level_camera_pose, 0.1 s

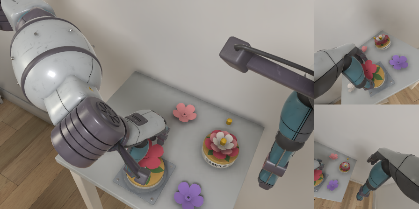R 197 317 204, 0 100 0, 61 0 79, 119, tips 21 -14 152, 30 130 154, 6 130 155. L -4 567 315, 1 100 1, -56 2 -83, 82, tips 22 -6 153, 30 -109 155, 6 -109 154. Camera 1459, 3 77 63, 100 -4 0
R549579301500600500561500579119t500500500i500500500m500500500 L499642329501600501444502417082t500500500i500500500m500500500

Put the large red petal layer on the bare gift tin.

L499642326501600501447501415078t500498500i500501500m500501500
